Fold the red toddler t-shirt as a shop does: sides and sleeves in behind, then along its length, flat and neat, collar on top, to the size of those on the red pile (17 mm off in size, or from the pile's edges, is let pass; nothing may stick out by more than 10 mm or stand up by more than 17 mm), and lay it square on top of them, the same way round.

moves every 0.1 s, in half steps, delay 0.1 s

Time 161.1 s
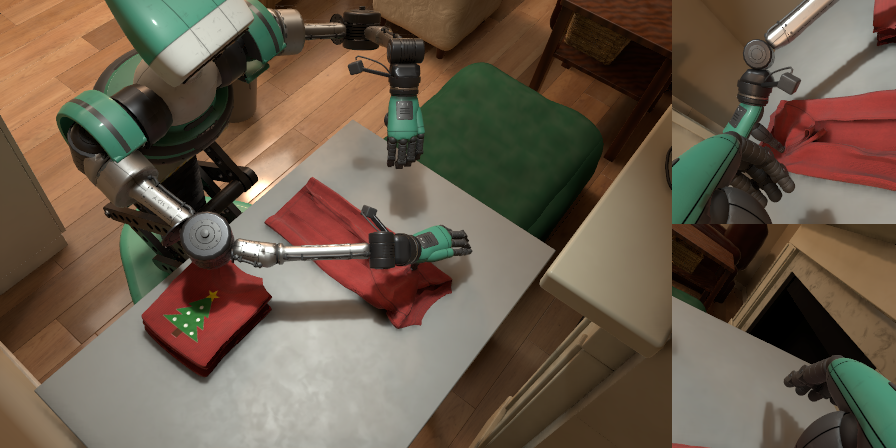C556 R569785428531594515584465541096t515488623i521605624m503606625r487607622l472604602e451746408 L541753472500600499495501600029t515475624i521431625m504431625r488431622l472429609e527746567

hold
hold
hold
hold
R500480500500500500500t500506501i500495501m501495500r500495500l500497502
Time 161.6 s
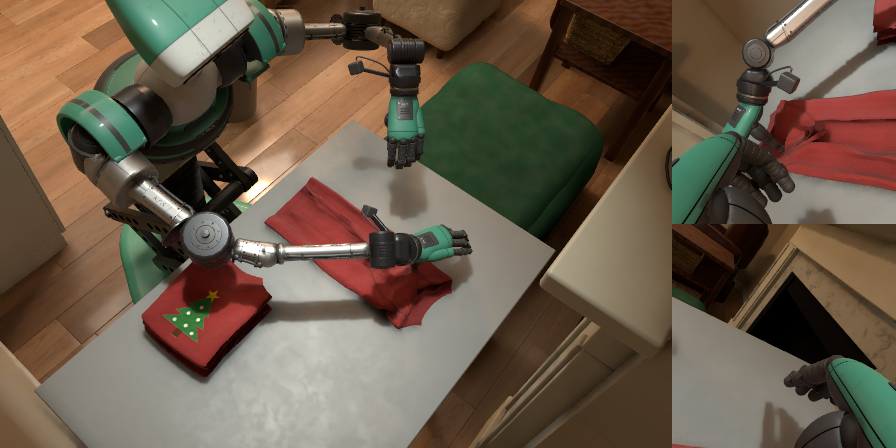C556 R569784428531594515584465541096t515488623i521605624m503606625r487607622l472604602e451746408 L541753472500600499495501600029t515475624i521431625m504431625r488431622l472429609e527746567

R500460500t500512501i500490501m501489500r500489500l500492504
R500446500t500514501i500489500m500488500r500489500l500491505
R498450500500502500500i500492499m500488500r500489500l500492504
R498458498500506504500i500492499m500488500r500489500l501493503
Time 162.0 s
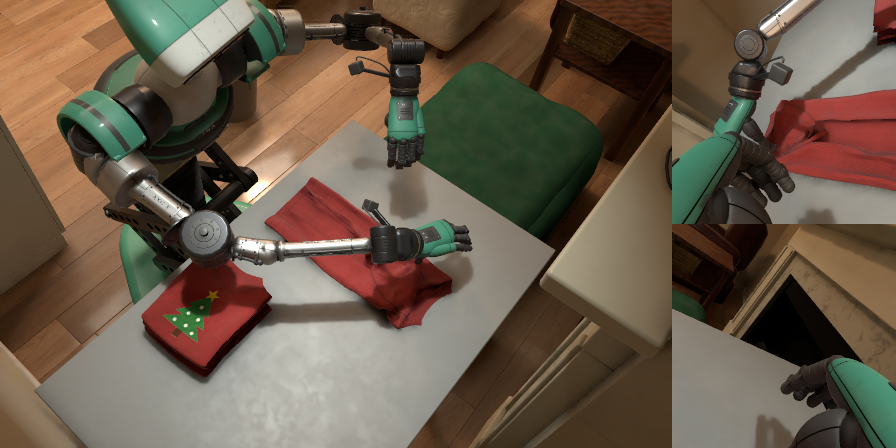C556 R569777428531594515584466541077t515501626i521593626m504595625r487596622l472596606e451742407 L541753471500600499495501600029t515475624i521431625m504431625r488431622l472429609e527746567

R496464496499512508500t500503498i500488500m500488500r500489500l501491502
R489466493499516512500t500508499i500488500m500488500r500489500l500489501
R479466488499518512500t500511500i500488500m500488500r500489500l500488500
R470466481499520512500t500512500i500488500m500488500r500488500l500488500e477458470
